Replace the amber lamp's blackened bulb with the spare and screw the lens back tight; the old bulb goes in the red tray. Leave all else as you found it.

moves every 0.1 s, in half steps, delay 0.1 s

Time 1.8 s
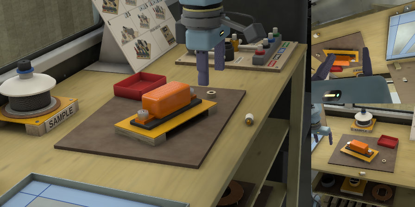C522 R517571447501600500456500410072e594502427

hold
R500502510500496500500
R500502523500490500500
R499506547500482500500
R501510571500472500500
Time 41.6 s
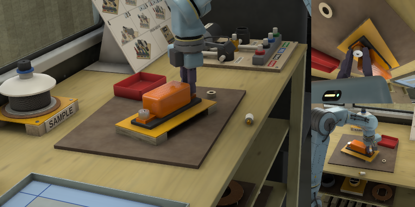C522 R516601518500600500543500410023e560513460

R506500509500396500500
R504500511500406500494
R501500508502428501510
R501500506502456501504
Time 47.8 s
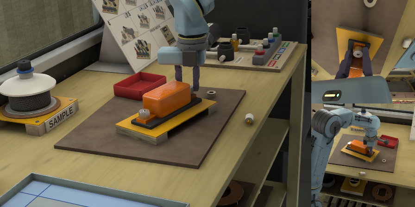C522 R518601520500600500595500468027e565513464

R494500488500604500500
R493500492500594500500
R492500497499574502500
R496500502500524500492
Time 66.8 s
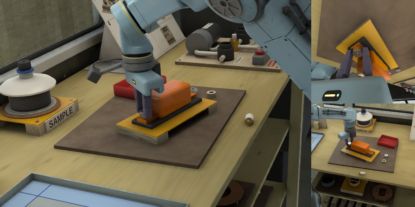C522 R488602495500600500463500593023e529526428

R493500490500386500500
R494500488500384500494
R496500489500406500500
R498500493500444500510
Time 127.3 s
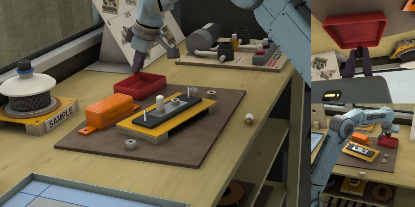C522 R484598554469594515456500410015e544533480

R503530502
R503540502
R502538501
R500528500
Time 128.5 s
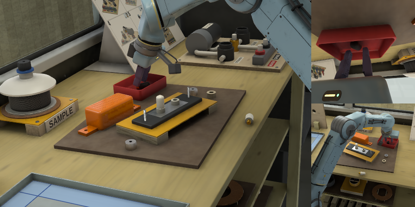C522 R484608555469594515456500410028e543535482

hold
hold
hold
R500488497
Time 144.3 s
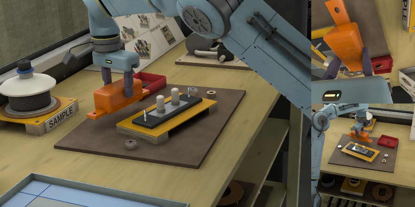C522 R473595515499600500423500564051e522537452

R591450486e557438465
R594462486500502497500
R577488485
R556512490
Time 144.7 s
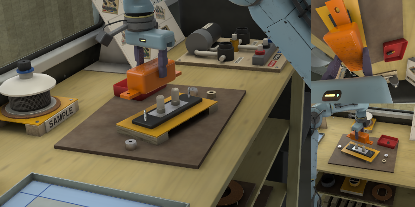C522 R492585512500600500424500565051e534523444

R531524496
R511524498
R500520500
hold
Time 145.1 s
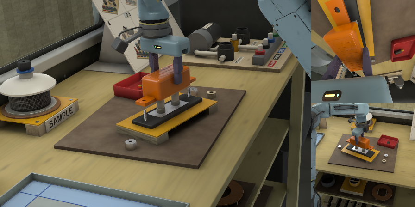C522 R497590510500600500424500565051e538520442

R500504500
hold
R500500500
hold
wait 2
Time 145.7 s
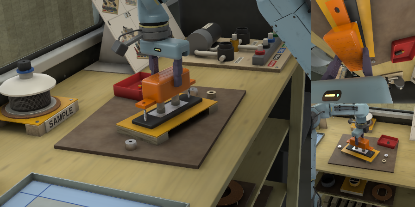C522 R497591511500600500424500565051e538520442

R502504501
R503510502500502500500
R503512502
R502510501
R500508500
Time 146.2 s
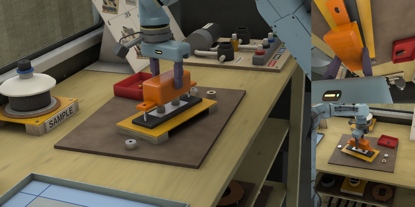C522 R498593511500600500424500565051e537521443

R500508500
hold
hold
hold
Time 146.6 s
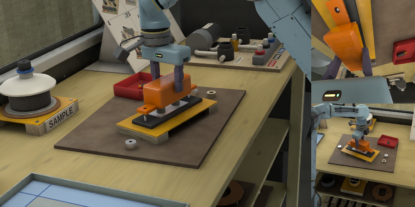C522 R498594511500600500424500565051e537521443

R500508500
R500518500
R500522500
R500518500
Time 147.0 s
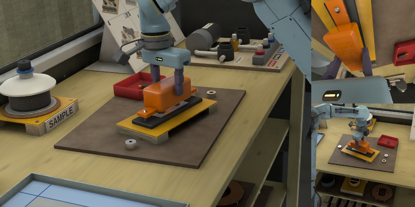C522 R498597511500600500424500565051e536521443

R500512500
R500510500
hold
hold
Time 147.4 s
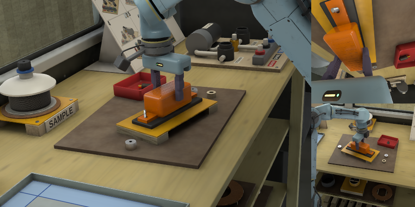C522 R498599511500600500424500565051e535522443

hold
R500502500500502500510
R500502500500502500508
hold
hold
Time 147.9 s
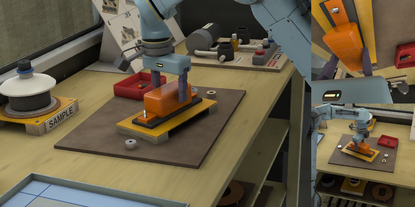C522 R498600511500600500425500566059e535522443

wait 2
R497490500
R496478502
R496466499
R494462491
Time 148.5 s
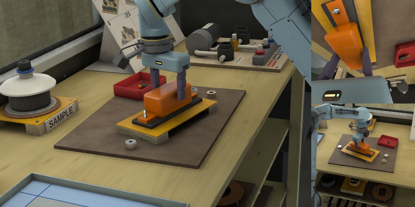C522 R497597511500600500425500566059e536522443

R483464467
R468470443500498500474
R459484429
R457500422
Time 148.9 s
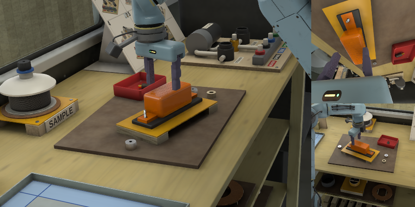C522 R494590504500600500425500566059e538519439

R456522419
R457542422500498500500
R462554434
R468554446
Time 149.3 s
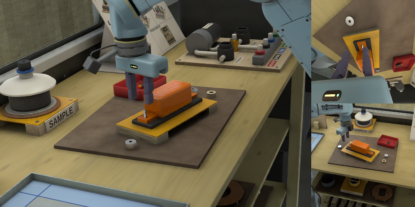C522 R484594488501600500424500565033e537520430

R481542463
R489526479
R494512488
R496506495
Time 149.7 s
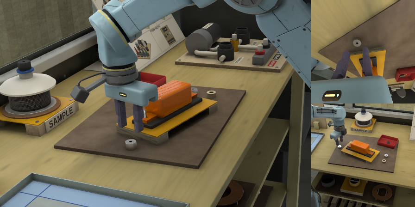C522 R479603479500600500424500565033e533522425

hold
hold
R500500500
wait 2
R500512500
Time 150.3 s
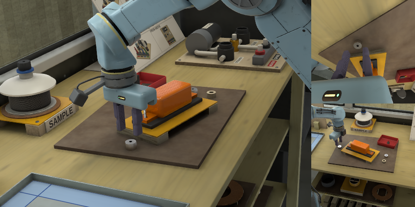C522 R479604478500600500424500565033e533522425

R498526499
R500534497
R501532498
R504522498500500503500
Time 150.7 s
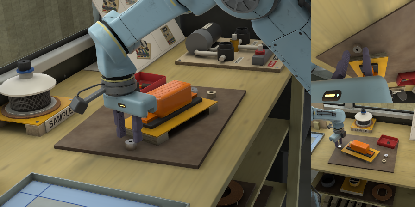C522 R479609478501600500424500565033e531524425

R504514498
Re498504493
hold
hold
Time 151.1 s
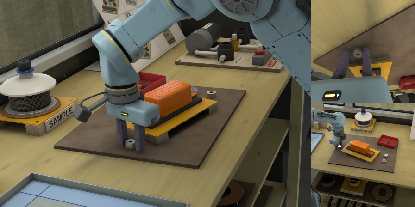C522 R480612478499600500424499565033e530525424

hold
R501500498500500500485
hold
R500500500
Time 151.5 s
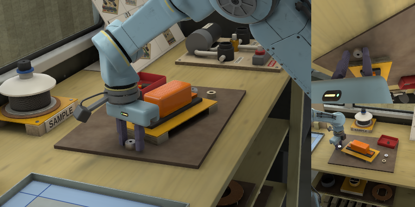C522 R480612477499600500424499565031e530525424

hold
hold
R500500500500500500494
hold
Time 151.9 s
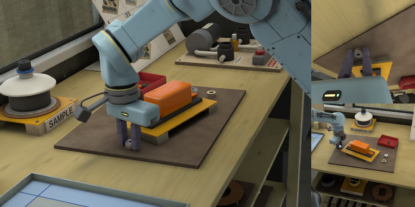C522 R480612477499600500424499565022e530525424

hold
R502488501500498500500
R504474505500496500500
R509458517500488500500
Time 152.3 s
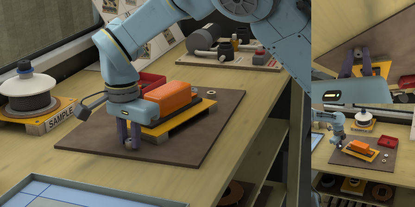C522 R480610478499600500423499564022e531524424

R516450532500480500500
R523442545500472500500
R526440552501470498500
R524454551501474498500
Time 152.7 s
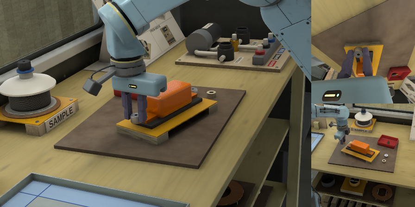C522 R484599485499600500414499550022e536520429

R520472543500478500500
R512498524500488500500
R504514508
R498516499
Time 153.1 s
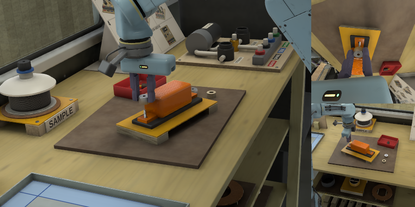C522 R487595493499600500408499539022e539518434

R500508500
hold
R500502500
hold
hold
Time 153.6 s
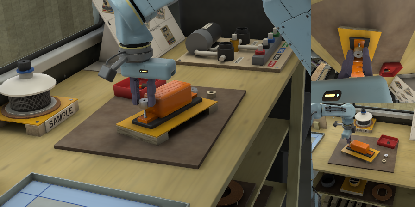C522 R487597492500600500408499539022e538519434

hold
R500504500498498499500
R500508500
R500510500
R500510500
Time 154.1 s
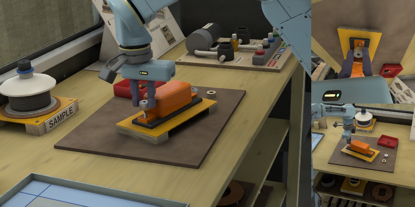C522 R487598492500600500408500538022e538519435

R500510500
R500508500
R500504500
hold
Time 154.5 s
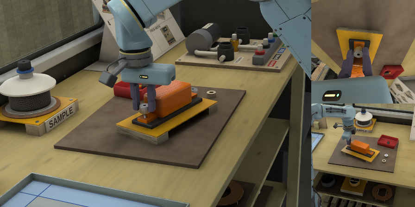C522 R487599492500600500408500538022e537520435

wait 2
R500504500
R500508500
R500510500
R500508500
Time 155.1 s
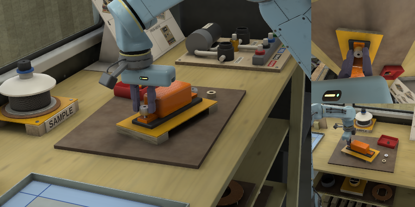C522 R487600493500600500408500538022e537520435

R500506500
hold
hold
R500502503500536500500
R502504507500572500500
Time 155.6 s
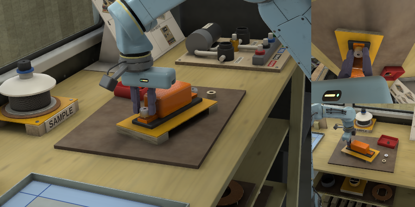C522 R487601493500600500408500538022e537520435

R504504508500592500500
R507504508500598500500
R506502505500584500500e472520474
R505502504500550500510
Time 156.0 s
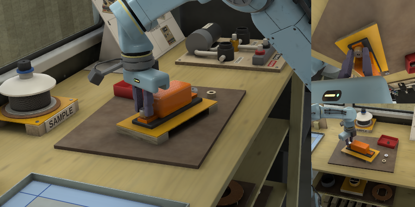C522 R488601494500600500447500585022e532523431

R497502500500482500505
R492502497500418500500
R490500493500388500500
R493500490500386500500
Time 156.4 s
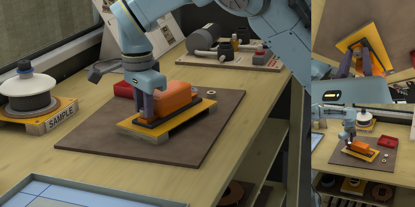C522 R488602494500600500440500580027e532523431

R498500489500404500500
R503498492500442500491
R503500500500514500500
R502500507500582500500
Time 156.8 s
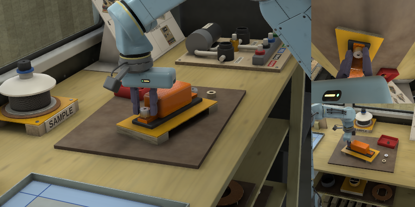C522 R487602492500600499403500525023e538520436

R504500511500614500500e467520467
R506500509500618500495
R507500508500596500500
R504500505500560500510
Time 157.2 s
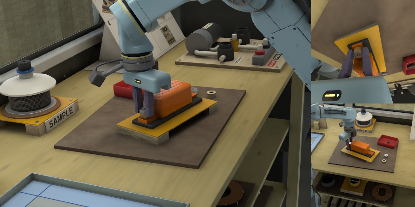C522 R488602494500600500443500582022e532523431

R497500500500488500504
R491500498500418500500
R492500494500386500500
R493500490500384500500
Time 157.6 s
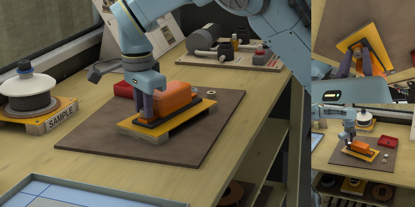C522 R488602494500600500441500581026e532523432

R498500489500408500500
R502500491500440500492
R503500500500512500500
R502500507500582500500
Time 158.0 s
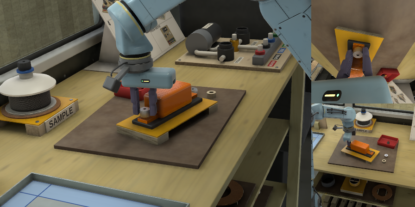C522 R487602492500600499403500525023e538519436

R506500509500614500500e469520469
R506500509500616500494
R507500508500596500500
R504500505500558500510
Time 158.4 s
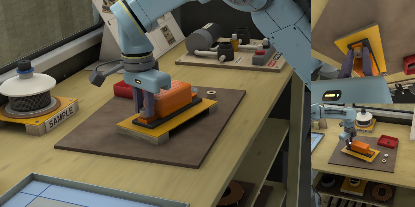C522 R488602494500600500444500583022e532523431

R499500502500486500504
R492500497500418500500
R492498494500386500500
R491500488500384500500
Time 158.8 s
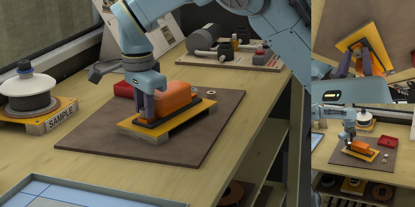C522 R488602494500600500441500581026e532523432

R498500489500406500500
R502500491500440500492
R503500500500514500500
R502500507500582500500e478514476
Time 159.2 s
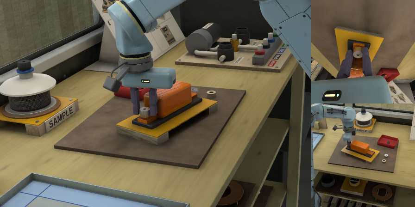C522 R487602492500600500403500525023e538519437

R506500509500614500500
R506500509500614500494
R507500508500594500500
R504500505500560500510
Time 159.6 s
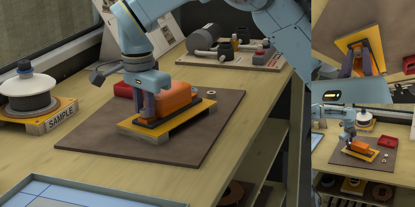C522 R488602494500600500443500582023e532523431

R497500500500488500504
R491500498500418500500
R492500494500384500500
R493500490500386500500
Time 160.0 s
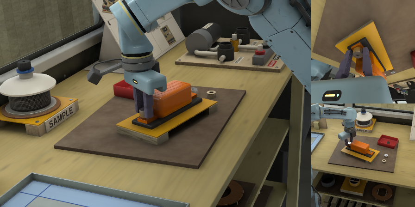C522 R488602494500600500440500580027e533523432

R497500488500406500500
R502498491500442500492
R504500501500512500500
R504500508500582500500e477514475
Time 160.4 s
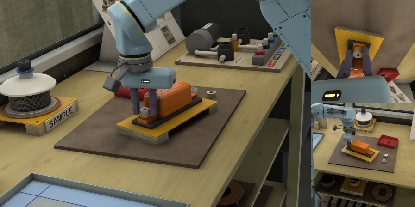C522 R487602492500600499403500525023e538519437

R504500511500614500500
R506500509500616500494
R507500508500594500500
R504500505500560500510
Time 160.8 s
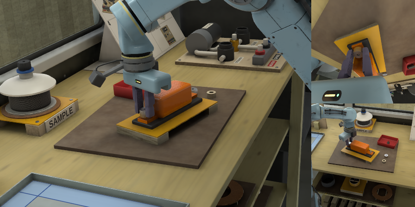C522 R488602494500600500443500582022e532523431

R497500500500488500504
R491500498500420500500
R492500494500386500500
R493500490500382500500
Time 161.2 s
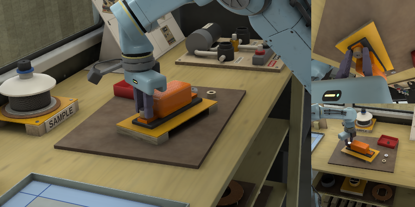C522 R488602494500600500441500581026e532523432

R498498489503408500500
R502498491503440500492
R503500500500514500500
R502502507497582500500
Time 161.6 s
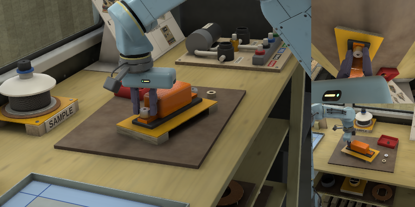C522 R487602492500600501403500525023e538519436

R506502509498614499500e466520469
R506502509500618500495e463524467
R505502506500596500500e472520474
R505502504500570500500e479516481
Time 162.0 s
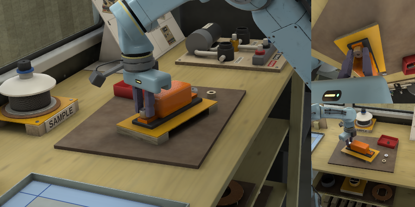C522 R488602494500600500442500582022e533523431

R503502502500540500500
hold
hold
hold
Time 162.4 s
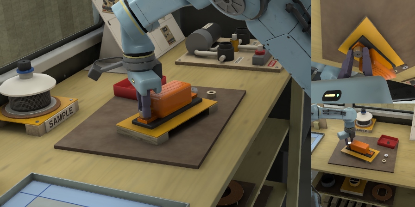C522 R489602494500600500472500596022e530525429

hold
R493500500500452500510
R486498495500404500504
R486498492499384502500
R491498488500386500500
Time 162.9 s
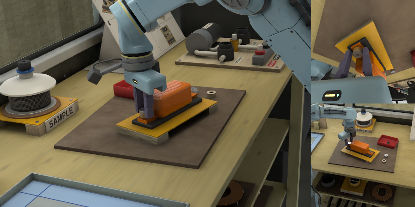C522 R488602494500600500441500581032e532523432

R499498492500408500500
R503498492500444500492
R504500501500514500500
R502500507500582500500
